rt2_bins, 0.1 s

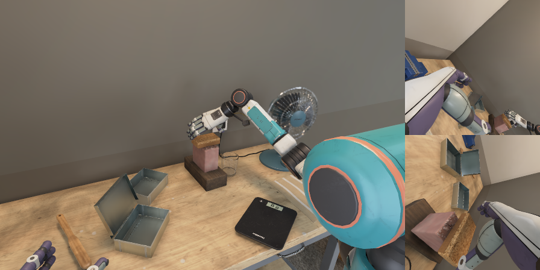R 531 -643 216, 37 -37 -85, 69 73 -2, 93, tips 15 -29 111, 21 123 106, 4 123 111, -13 124 107, -30 119 83. L 526 113 329, -4 -100 -3, -99 3 10, 93, tips 15 10 122, 21 -103 119, 4 -105 123, -13 -106 119, -28 -101 98. Camera 232 346 703, 28 -86 -43, -95 -32 3

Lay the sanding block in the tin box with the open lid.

0 129 127 122 128 128 128 0 128 129 129 128 127 129 128 127 129 128 127 129 129 126 130 128 128 128 128 128 128 0 128 128 128 128 128 128 128 128 128 128 128 128 128 128 128
